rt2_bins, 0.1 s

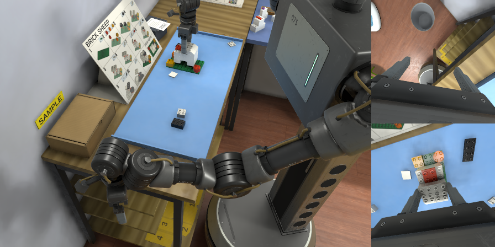R 315 -555 114, 0 0 -100, -48 -88 0, 62. L 638 162 112, 0 0 -100, 0 -100 0, 110. Base. Camera 562 614 927, -14 -65 -75, -98 18 3

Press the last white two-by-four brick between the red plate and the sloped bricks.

0 128 128 123 128 128 128 134 128 128 128 128 128 128 0 128 128 128
